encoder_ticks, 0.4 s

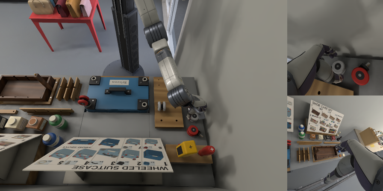R joints 114 10 -87 110 -102 95 -81, 446 68 466, 0 0 -100, 100 0 0, 96, tips 15 -12 123, 21 106 124, 4 106 125, -13 107 122, -28 104 102. L joints 10 38 42 52 -20 -88 115, 243 799 53, 8 24 -97, 94 -33 0, 65, tips 15 -7 124, 24 -87 126, 6 -87 126, -10 -40 66, -21 -40 59. Torso joints 820. Base. Camera 618 762 723, -38 -30 -87, -63 78 1
3343,2164,1060,3297,888,3130,1122,96,15,-12,123,21,106,124,4,106,125,-13,107,122,-28,104,102,2166,2486,2520,2645,1823,1046,3356,65,15,-7,124,24,-87,126,6,-87,126,-10,-40,66,-21,-40,59,820,0,0,2048

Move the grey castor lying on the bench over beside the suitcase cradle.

3343,2164,1060,3297,888,3130,1122,96,15,-12,123,21,106,124,4,106,125,-13,107,122,-28,104,102,2173,2478,2511,2593,1816,1103,3378,57,15,-9,125,23,-84,126,6,-85,126,-10,-40,66,-21,-39,60,820,0,0,2048
